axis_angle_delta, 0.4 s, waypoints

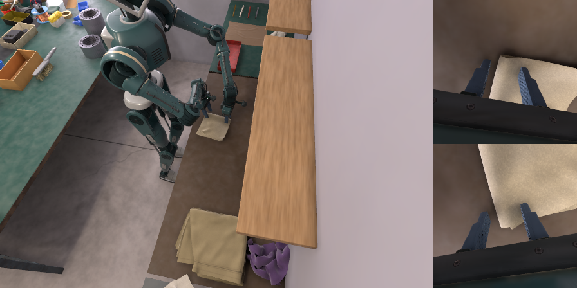R 335 6 801, 28 -12 -95, -18 -98 7, 48. L 458 -14 800, -1 -7 -100, -17 -98 7, 44. Base. Camera 548 -892 1929, -9 52 -85, 98 18 0

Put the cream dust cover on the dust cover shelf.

right position: 0.2 0.0 -0.5
left position: 0.0 -0.1 -0.6
base: 0.0 0.0 0.0
